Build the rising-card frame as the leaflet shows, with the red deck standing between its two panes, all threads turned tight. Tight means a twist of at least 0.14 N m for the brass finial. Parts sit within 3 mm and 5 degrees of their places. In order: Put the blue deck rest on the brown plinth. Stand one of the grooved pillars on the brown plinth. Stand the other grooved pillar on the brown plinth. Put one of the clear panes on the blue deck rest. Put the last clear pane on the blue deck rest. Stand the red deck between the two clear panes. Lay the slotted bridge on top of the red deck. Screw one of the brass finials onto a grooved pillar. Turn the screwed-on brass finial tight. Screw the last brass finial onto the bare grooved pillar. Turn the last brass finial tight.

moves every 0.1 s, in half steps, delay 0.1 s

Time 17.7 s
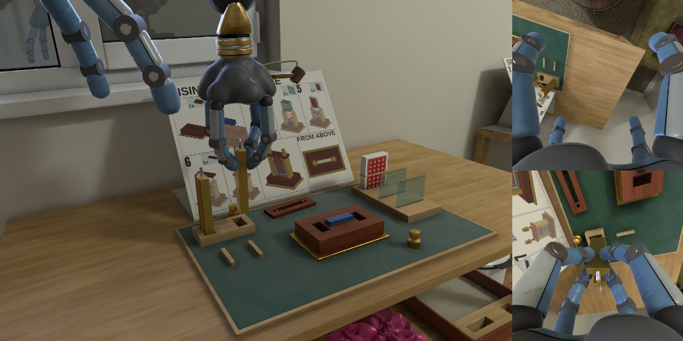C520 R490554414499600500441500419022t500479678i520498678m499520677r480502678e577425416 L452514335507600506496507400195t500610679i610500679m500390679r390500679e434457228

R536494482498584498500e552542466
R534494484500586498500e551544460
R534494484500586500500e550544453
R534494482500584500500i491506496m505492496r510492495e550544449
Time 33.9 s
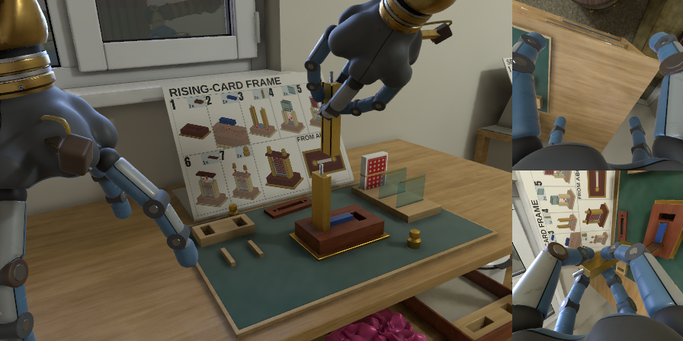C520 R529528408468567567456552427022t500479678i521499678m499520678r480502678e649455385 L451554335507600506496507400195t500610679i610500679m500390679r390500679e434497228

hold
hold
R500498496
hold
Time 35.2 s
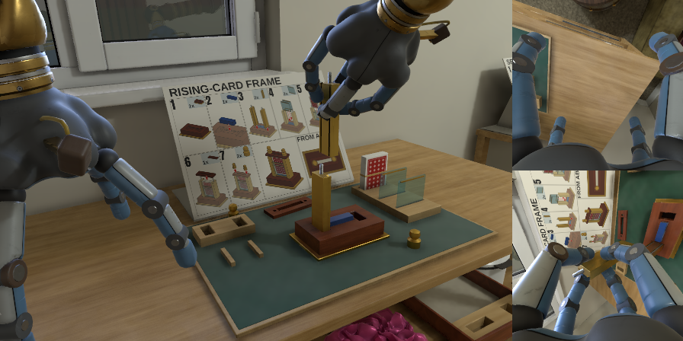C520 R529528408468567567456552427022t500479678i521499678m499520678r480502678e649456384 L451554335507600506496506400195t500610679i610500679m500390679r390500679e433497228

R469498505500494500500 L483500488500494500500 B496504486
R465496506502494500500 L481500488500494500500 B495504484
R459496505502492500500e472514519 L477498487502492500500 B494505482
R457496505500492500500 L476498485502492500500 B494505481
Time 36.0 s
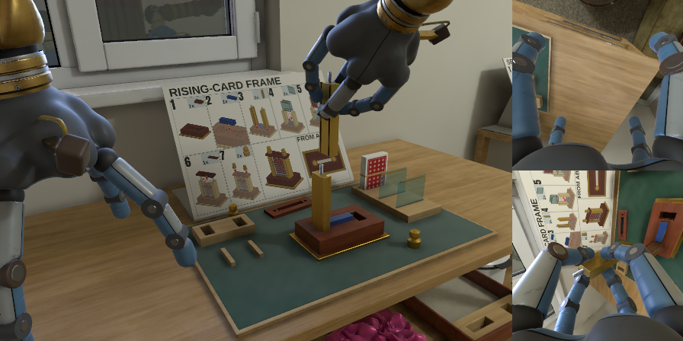C520 R528528408468567567456552427021t500479678i521499678m499520678r480502678e652460378 L451554335508599507496507400195t500610679i610500679m500390679r390500679e432497228

R449496508502490500500 L472500483500490500500 B492506477
R449496508502490500500e463514526 L472498483500490502500 B492506477
R449496506500490500500 L472498483500490502500 B493506476
R449496506500490502500 L472498483500492500500 B493507476
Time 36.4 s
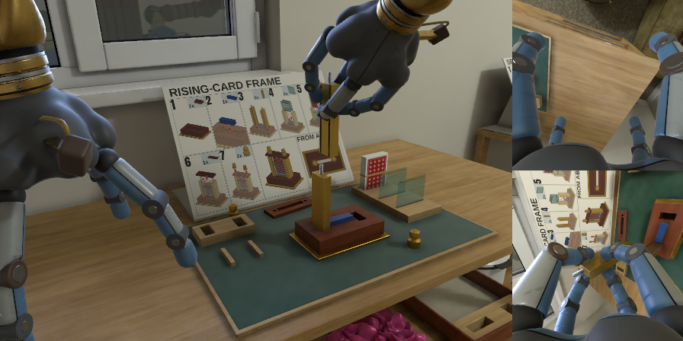C520 R529528408468567567457552427022t500479678i521499678m499520678r480502678e653462373 L451554335507600507497507400195t500610679i610500679m500390679r390500679e431498228

R449498508500492502500 L470500484500492500500 B492507477
R449498506500492500500 L470500484500492500500e494494485 B492506478
R451496506502490500500 L474498483500492500500e493494487 B493505479
R457496507502490500500 L476498485500492500500e495498487 B494505479
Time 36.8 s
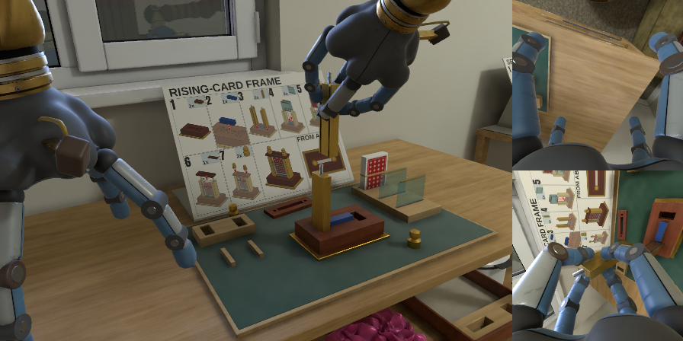C520 R528528408468567567456552427022t500479678i521499678m499520678r480502678e653464368 L451554335507600507496507400195t500610679i610500679m500390679r390500679e429497228

R459498507500492500500 L478500485500492500500 B494505480
R461498506500494500500 L477498487500492500500 B494505482
R463496504500494500500 L481498488500494500500 B495505484
R468496502500494500500 L481498488500494500500 B495504485
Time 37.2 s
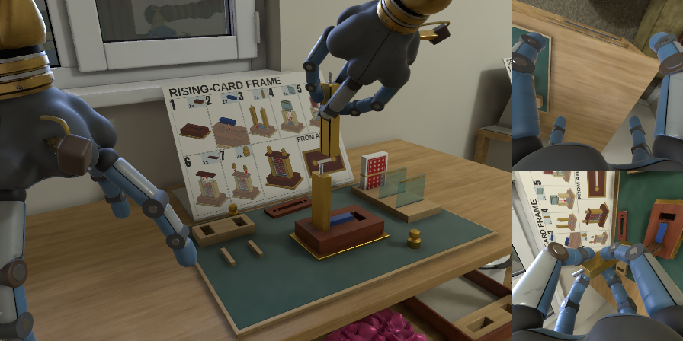C520 R529528408468567567456552427022t500479678i521499678m499520678r480502678e654465364 L451554335507600507496507400195t500610679i610500679m500390679r390500679e427497229

R470496503502494502500 L483500488500494500500 B495504486
R476496501502494502500 L487500490500496500500 B496503489
R482498500500496500500 L491498493500496500500 B497502491
R484498502 L491498495 B498502493
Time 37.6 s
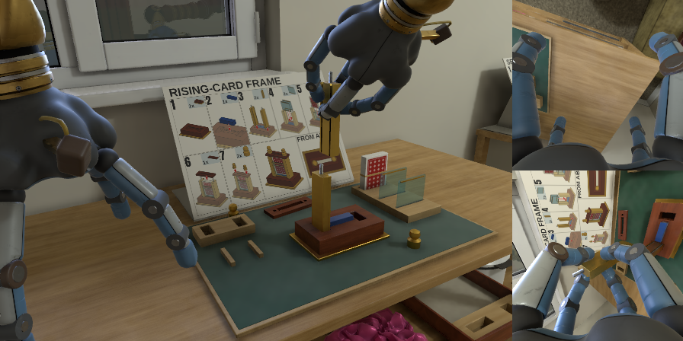C520 R529528407468567567456552427022t500479678i521499678m499520678r480502678e655465361 L451554335508599507496507400195t500610679i610500679m500390679r390500679e427498229

R490498503500498500500 L494500495 B499502495
R494498499 L496500496 B499501497
hold
hold
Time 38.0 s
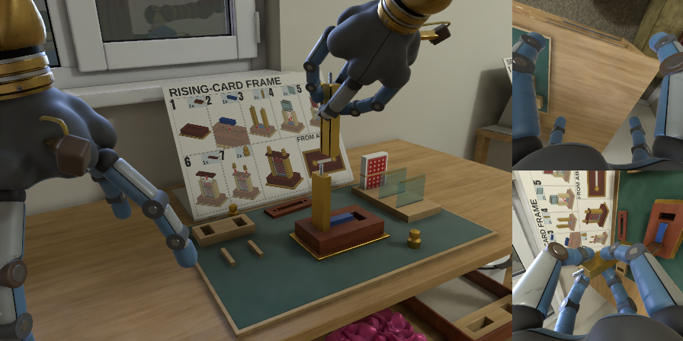C520 R529528408468567567456552427022t500479678i521499678m499520678r480502678e654465360 L451554335508599506496507400195t500610679i610500679m500390679r390500679e426498229

R500496496
hold
L498500498
hold
hold
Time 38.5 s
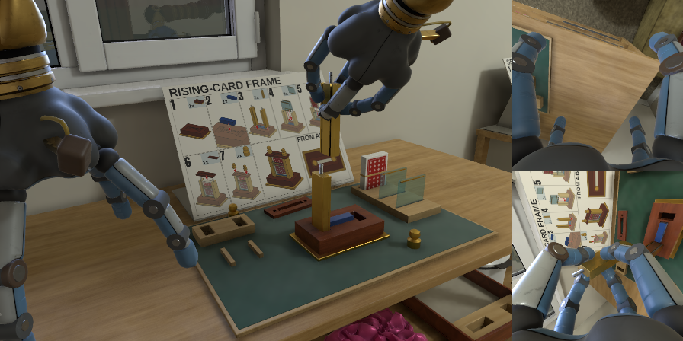C520 R529528408468567567456552427022t500479678i521499678m499520678r480502678e654465360 L451554335508600506496507400195t500610679i610500679m500390679r390500679e426498229

Rt499506497
Rt499506497
Rt499506497
R502502498t499506497
R508512497t499506497
R519528496t499506497
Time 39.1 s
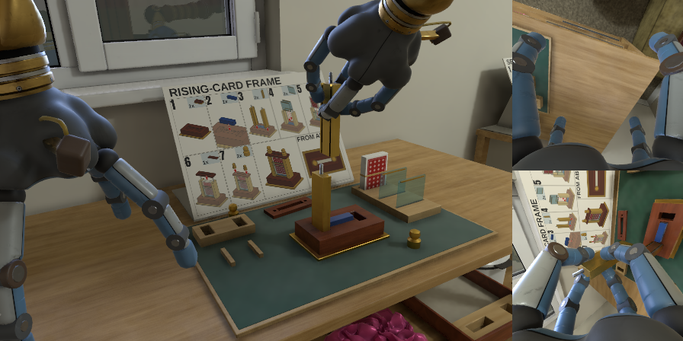C520 R529529408468567567456552427022t500479678i521499678m499520678r480502678e655465360 L451554335508600506496507400195t500610679i610500679m500390679r390500679e426498229

R532550498t499506497
R542568499t499506497
R547578497498500502500t499506497
R543574497t499506497
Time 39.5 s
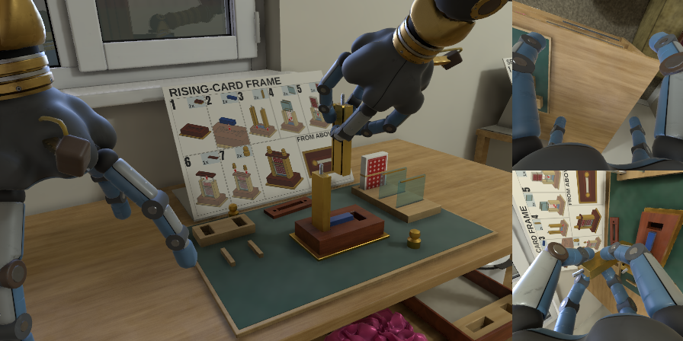C520 R535539408468567567456552427022t500479678i521499678m499520678r480502678e659467355 L451554335508600506496507400195t500610679i610500679m500390679r390500679e426498229

R532560498t499506497e513516471
R520544498t499506497
R508530497t499506497
R500520496t499506497
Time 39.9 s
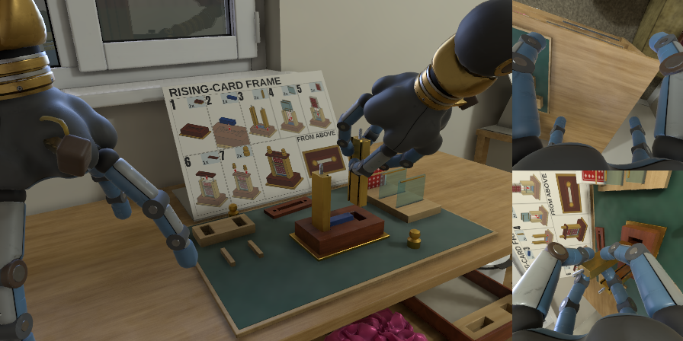C520 R543554408468568566456551426022t500479678i521499678m499520678r480502678e662471348 L451554335508600506496507400195t500610679i610500679m500390679r390500679e426498229

R500510498t499506497
R500502498t499506497
Rt499506497
R500498496t499506497m507491495
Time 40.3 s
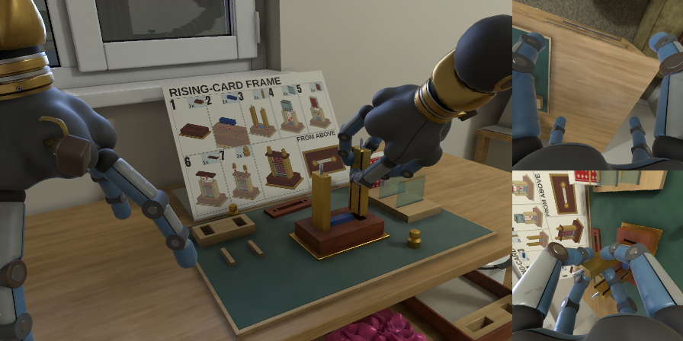C520 R543557408468568566456551426022t500479678i521499678m499520678r480502678e662471347 L451554335508600506496507400195t500610679i610500679m500390679r390500679e426498229

Rt499506497
Rt499506497
Rt499506497
R500500498t499506497
R498502498t499506497
R498506498t499506497
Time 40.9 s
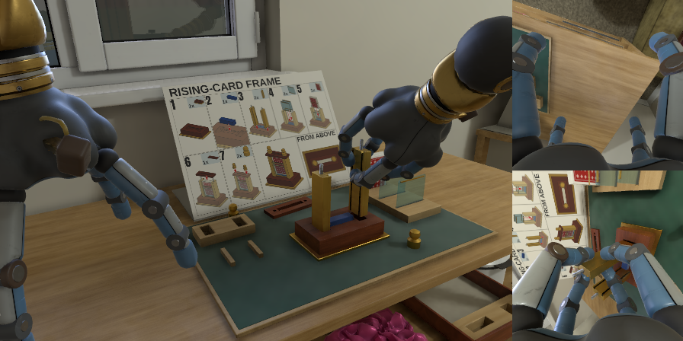C520 R543558408468568566456551426022t500479678i521499678m499520678r480502678e661472347 L451554335508600506496507400195t500610679i610500679m500390679r390500679e426498229

R500510498t499506497
R500514498t499506497
R498516498t499506497
R498518496t499506497
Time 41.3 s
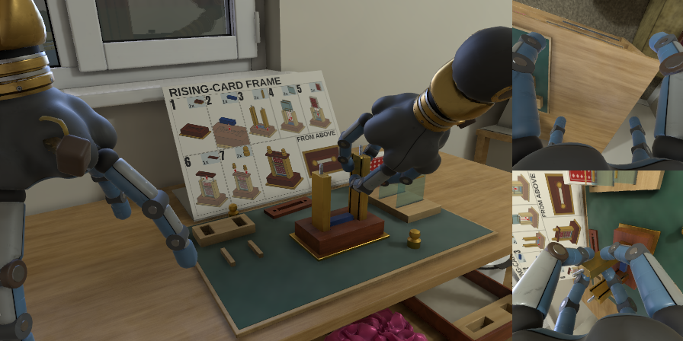C520 R543560408468568566456551426022t500479678i521499678m499520678r480502678e661473347 L451554335508600506496507400195t500610679i610500679m500390679r390500679e426498229

R500518496t498506497
R502514498t498506497
R500508498t498506497
Rt498506497
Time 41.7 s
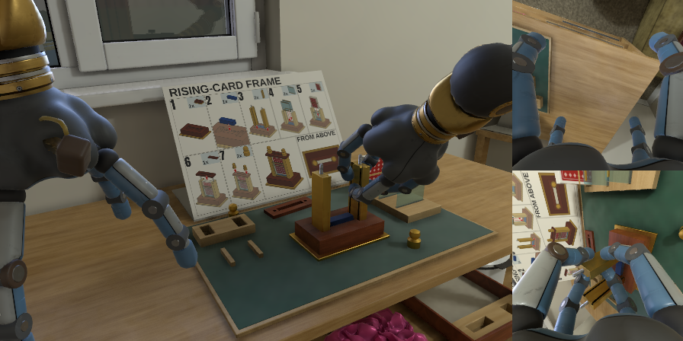C520 R543564408468568566456551426022t500479678i521499678m499520678r480502678e660475346 L451554335508600506496507400195t500610679i610500679m500390679r390500679e426498229

Rt498506497
Rt498506497
Rt498506497
Rt499504498i494504497m504494497r506496497
Rt500501500i499501500m501499500r501499500
Rt500499500i501500500m500501500r499500500
Rt500498500i502501500m501502500r499499500
Rt500498500i502501500m501502500r498499500
Rt500497500i503501500m501503500r498499500
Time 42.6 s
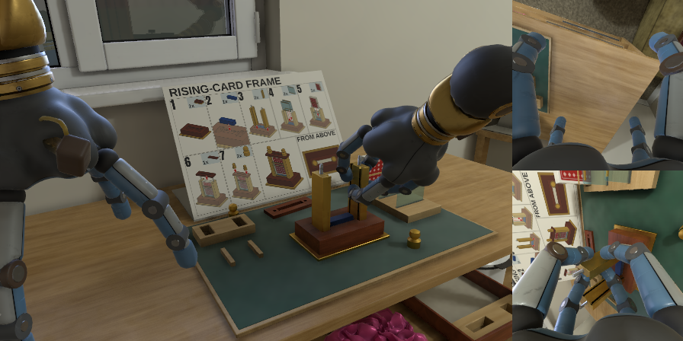C520 R543565408468568566456551426025t500477678i522498678m498522678r479503679e660475346 L451554335508600506496507400195t500610679i610500679m500390679r390500679e426498229

Rt500496500i504501500m501504500r496499500
Rt500497500m500503500
Rt500499500m500502500r496499500
hold
R500494498t500499500i501501500m501501500r498499500
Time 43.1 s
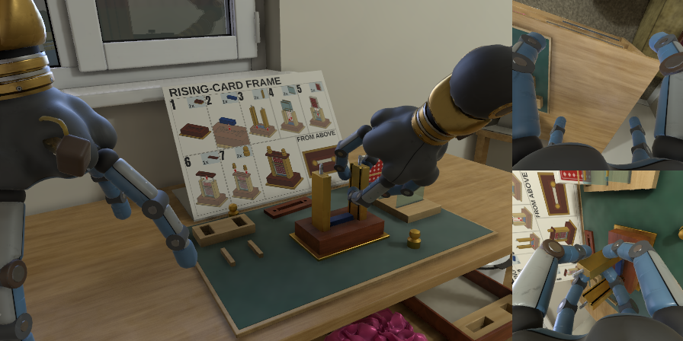C520 R543565408468568566456551426033t500473678i526499678m499526678r474502679e659475346 L451554335508600506496507400195t500610679i610500679m500390679r390500679e426498229

R500484498m501501501r499499500
R500470498i501501501m501501501
R500452498
R500446498
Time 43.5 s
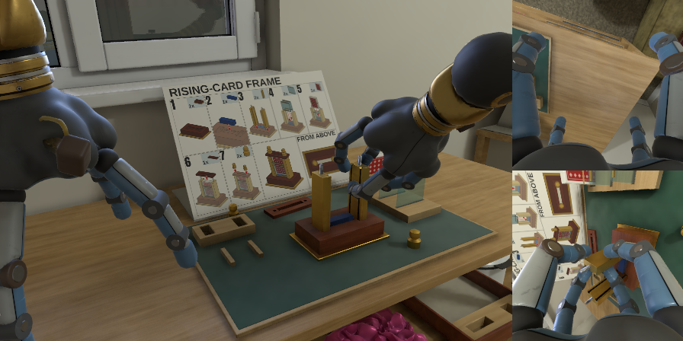C520 R543558408468568566456551426036t500472678i528500679m500527679r472501679e661472348 L451554335508600506496507400195t500610679i610500679m500390679r390500679e426498229

R498458496e507486507
R498472498
hold
hold
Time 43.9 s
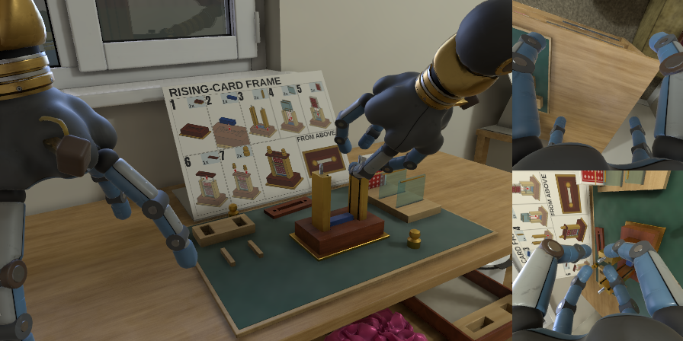C520 R543552408468568566456551426036t500472678i528500679m500527679r472501679e663469349 L451554335508600506496507400195t500610679i610500679m500390679r390500679e426498229

hold
R500498498
Rt500498501i503500501m500503500r496499501
Rt500482506i520500507m500519505r483499506
Rt500453508i562500506m500547507r438500506
Rt500434502i600500486m500567502r400500486
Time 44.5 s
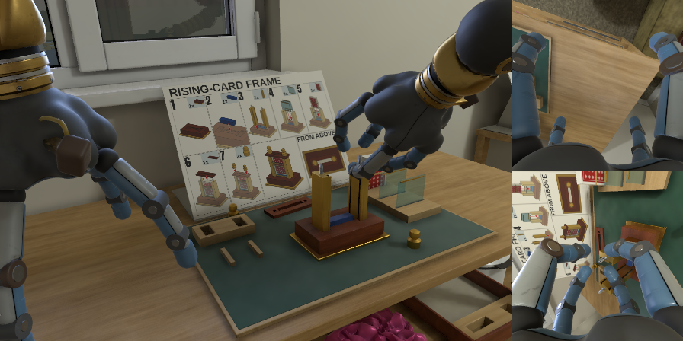C520 R543552408468568566456551426047t500467681i533500682m500533680r467500681e663469349 L451554335508600506496507400195t500610679i610500679m500390679r390500679e426498229

Rt500446495i593500471m500562494r406500472
Rt500465492
hold
Rr493500494
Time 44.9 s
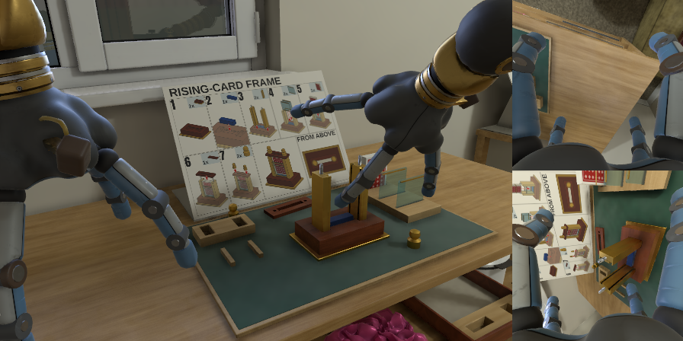C520 R543552408468568566456551426188t500397681i638500664m500604681r362500664e663469349 L451554335508600506496507400195t500610679i610500679m500390679r390500679e426498229

hold
hold
R500486498t500511500i501500499m500494500r499500499
R500474498500500502500t500513500m500488500
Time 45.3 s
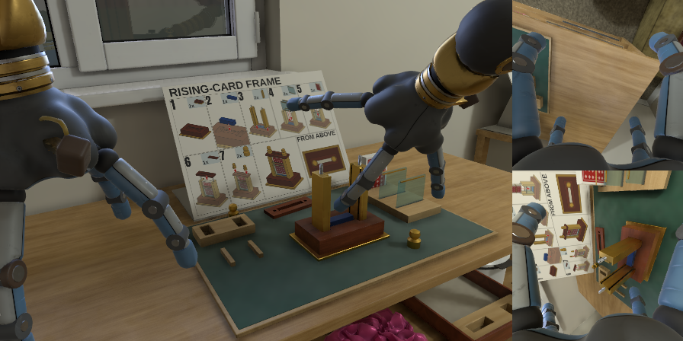C520 R543552408468568566456551426195t500390679i645500658m500610679r355500658e663469349 L451554335508600506496507400195t500610679i610500679m500390679r390500679e426498229

R504464500495506506500t500511500m500488500
R509460505486512513500t500507500m500489500
R519476512473522525500t500505500m500489500
R528496517460534536500t500504500m500488500
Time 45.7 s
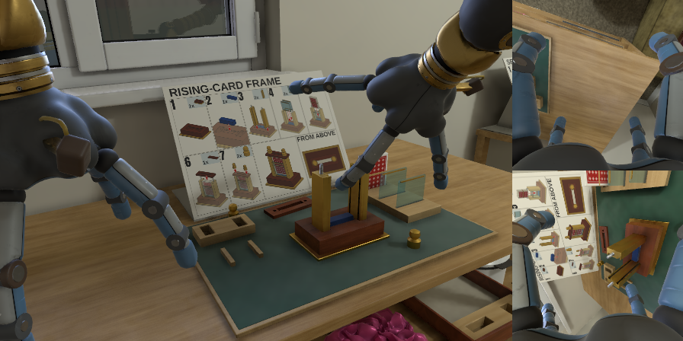C520 R544545409467570563447542426168t500406679i646500657m500594679r354500657e667465347 L451554335508600506496507400195t500610679i610500679m500390679r390500679e426498229

R534512522451542541500t500506500m500489500
R534520522447548542500t500507500m500488500e517506472
R535522524443550538500t500508500m500488500e508506481
R535522524444552534500t500508500m500488500e503502492
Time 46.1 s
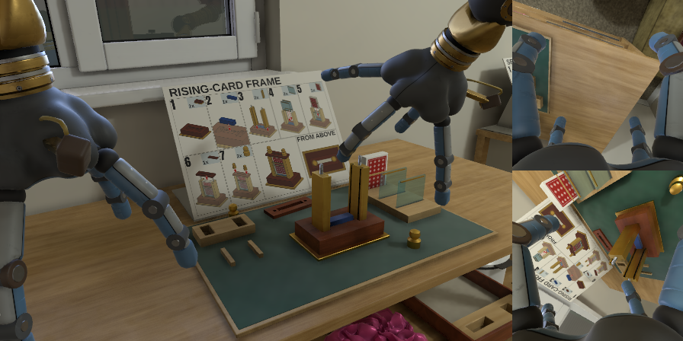C520 R550548413463579549421501439149t500412679i646500657m500581679r354500657e671466342 L451554335508600506496507400195t500610679i610500679m500390679r390500679e426498229

R535522524442554530500t500508500m500488500e498502502
R535522524443554526500t500508500m500488500
R535522524441556519500t500508500m500488500
R536522522442556515500t500508500m500488500
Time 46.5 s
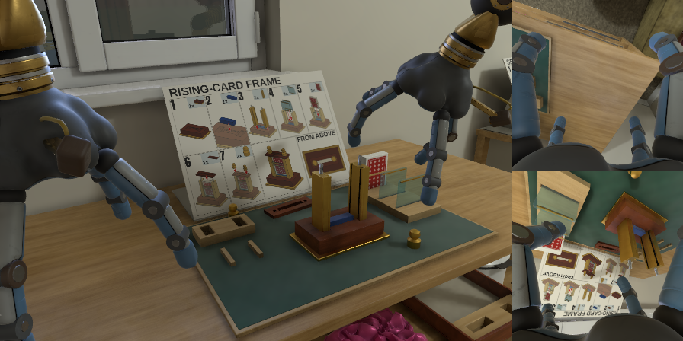C520 R558554418459587528409462484124t500423679i646500657m500566679r354500657e670468340 L451554335508600506496507400195t500610679i610500679m500390679r390500679e426498229

R536522522442558511500t500510500m500488500
R533524524441558507500t500511500m500488500
R533524524441558503500t500512500m500488500
R533524524442558499500t500512500m500487500e459502544
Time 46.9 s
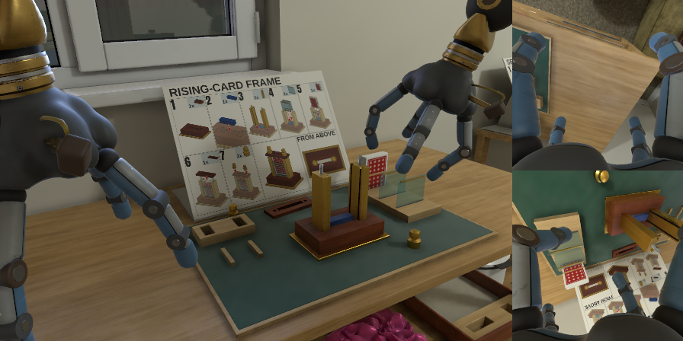C520 R566559423458590506419460543097t500435679i646500657m500551679r354500657e665471344 L451554335508600506496507400195t500610679i610500679m500390679r390500679e426498229

R534524522444556496500t500513500m500487500e458496550
R532520520451550492500t500513500m500487500e456494549
R523514513463536492500t500513500m500487500
R513506508477522491500t500513500m500487500
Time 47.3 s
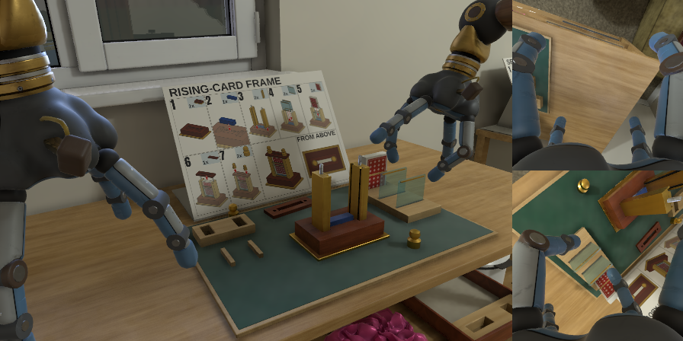C520 R573565428457589485448489584065t500452679i646500657m500536679r354500657e656471353 L451554335508600506496507400195t500610679i610500679m500390679r390500679e426498229

R506502503491510495500t500513499m500487499
Rt500513499m500493499
R498498496t500513500m500494500
Rt500511500m500497500
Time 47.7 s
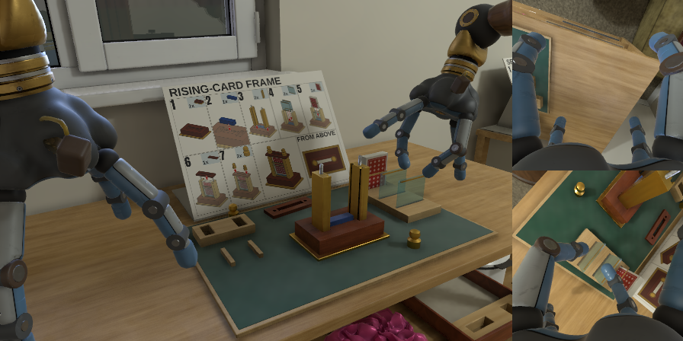C520 R575566429458588479457501590033t500469679i646500657m500522679r354500657e653471356 L451554335508600506496507400195t500610679i610500679m500390679r390500679e426498229

Rt500501499m500496498r501500501
Rt500503498i496500504m500492496r504500504
R498500498t500502500i500500501m499500500r500500501
R498506496t500504499i499500501m500498499r501500501
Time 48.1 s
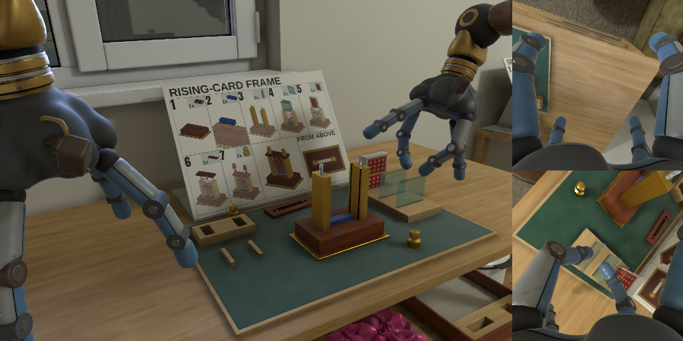C520 R575566429458589479456500590020t500477678i646500658m500516677r355500658e653471356 L451554335508600506496507400195t500610679i610500679m500390679r390500679e426497229

R498514496t500505498i497500502m500495497r503500503
R498524498t500506497i493500506m500491495r508500506
R498524498i492500507r509500507
R498516498i493500505r508500506
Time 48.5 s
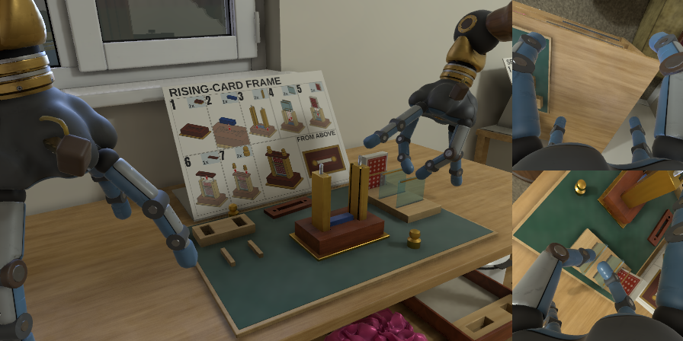C520 R575570429458589479456501590008t500483676i639500664m500511675r360500663e651472356 L451554335508600506496507400195t500610679i610500679m500390679r390500679e426497229

R500508498i494500504r508500506
Rt500501500i494500504r508500505
Ri493500504r506500504
Rr505500503
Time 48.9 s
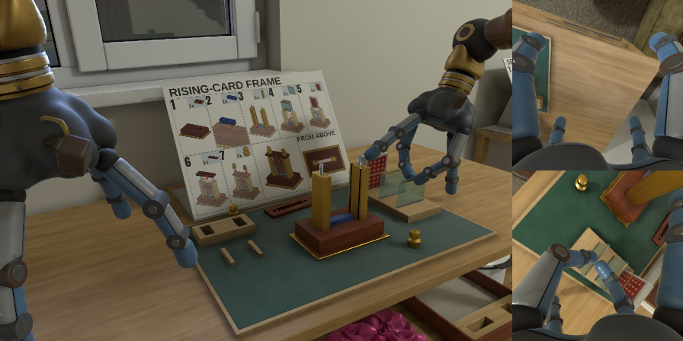C520 R575572429458589479456500590002t500485675i631500670m500507673r370500670e650474356 L451554335508600506496507400195t500610679i610500679m500390679r390500679e426497229

Ri495500503r505500502
R500498496502502500500i495500503m500501501r503500502
R501496494t500499500r504500502
R501496492504500500500m500502501r504500502
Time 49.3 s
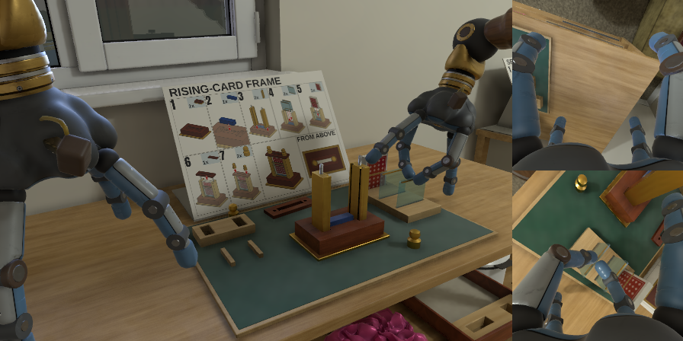C520 R575572429458589480457500590002t500486675i623500674m500508673r377500674e650474356 L451554335508600506496507400195t500610679i610500679m500390679r390500679e426497229

R503496494504500502500t500499501i499500500m500502501r502500501
R501496494504500502500t500496503i521500486m500510505r480500486
Rt500496503i521500486r480500487
Rr484500489
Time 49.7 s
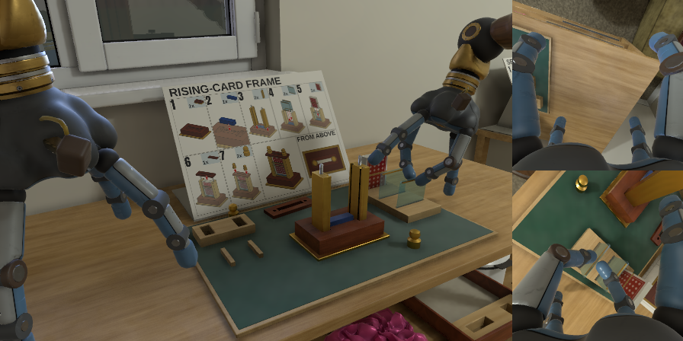C520 R575572428457589482457497590008t500484677i626500672m500511675r375500673e652475353 L451554335508600506496507400195t500610679i610500679m500390679r390500679e426498229

Ri506500495r489500491
R500498498i505500496
Ri505500496
Ri504500496
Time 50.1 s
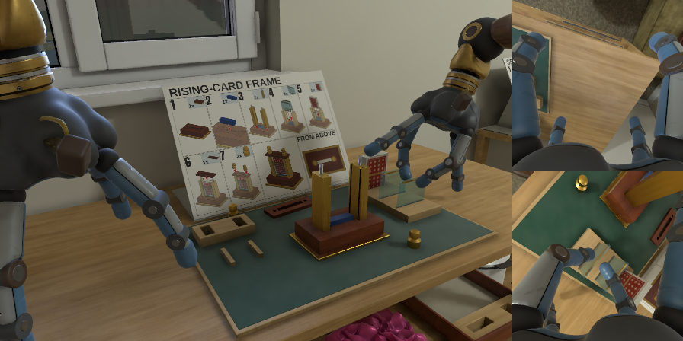C520 R575572428457589483457497590018t500481678i642500661m500518678r356500659e652475353 L451554335508600506496507400195t500610679i610500679m500390679r390500679e426497229

hold
R500498496i503500497
Ri503500497
hold
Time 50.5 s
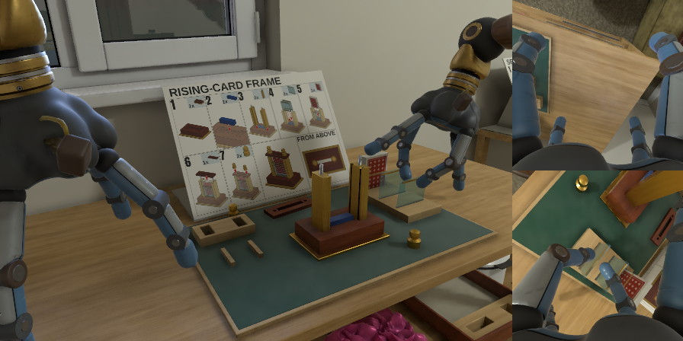C520 R575572428457589483457497590018t500481678i642500661m500518678r354500657e652475353 L451554335508600506496507400195t500610679i610500679m500390679r390500679e426497229

hold
Rt500504500m500496500
hold
Rt500504500m500495500
Rt500504500m500495500
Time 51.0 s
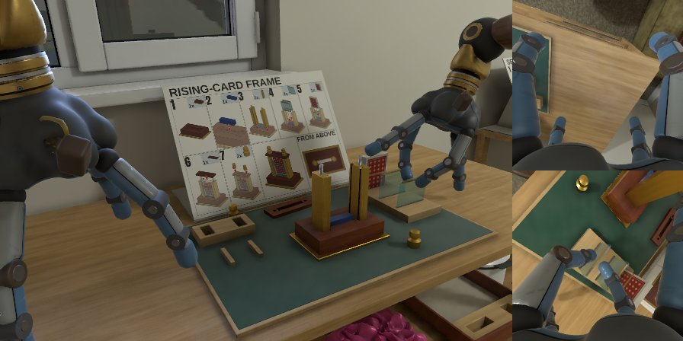C520 R575572428457589483457497590011t500484679i642500662m500515679r354500657e652475353 L451554335508600506496507400195t500610679i610500679m500390679r390500679e426497229

Rt500504500m500495500
Rt500504500m500495500
Rt500504500m500495500
Rt500504500m500495500
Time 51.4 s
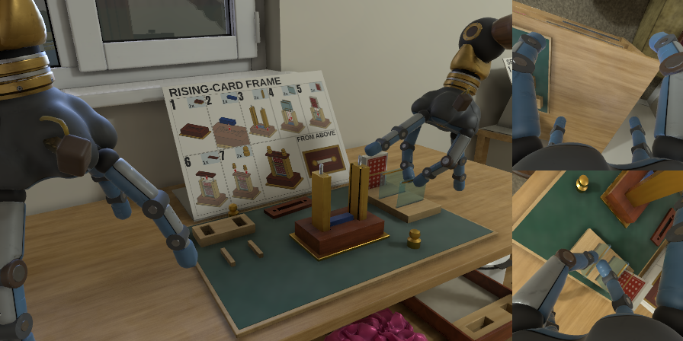C520 R575572428457589483457497590001t500489679i642500662m500510679r354500657e652475353 L451554335508600506496507400195t500610679i610500679m500390679r390500679e426497229

Rt500501499m500496498r501500501
R500498498t500504497i501500499m500491494r506500505
R500492498i497500503r507500506
R498482498t500507497i495500504m500491495r508500506
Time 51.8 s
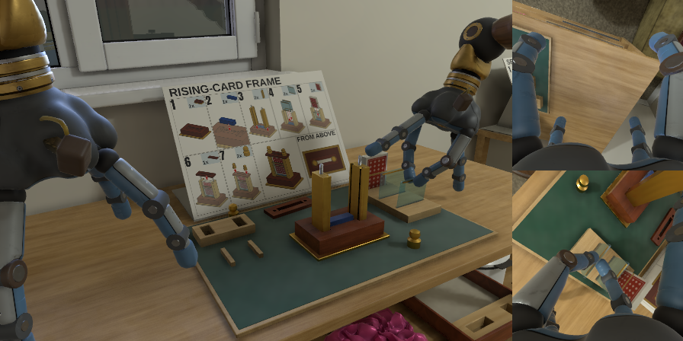C520 R575572428457589483457497590000t500490679i640500663m500508679r357500660e652475353 L451554335508600506496507400195t500610679i610500679m500390679r390500679e426497229

R500466498t500506497i495500504m500492496r508500506e511482509
R500448498i495500503r508500506
R498434498i496500503m500491495r508500505
R498428496i496500502r508500505
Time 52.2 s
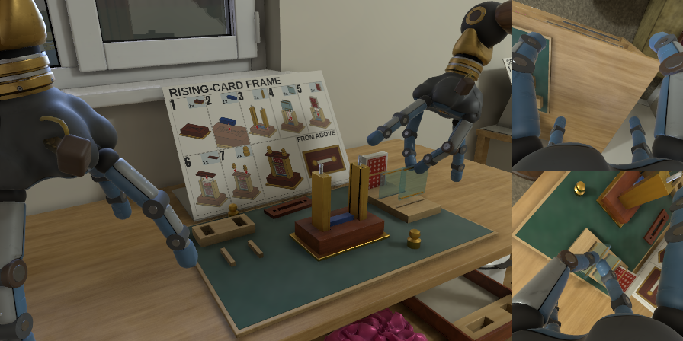C520 R575564428457589483457497590000t500491679i634500668m500509679r367500667e656471353 L451554335508600506496507400195t500610679i610500679m500390679r390500679e426498229

R500426496i495500503r508500505e519470508
R500426498r507500504e519468512
R498428498i494500503r506500503e515470512
R496428496
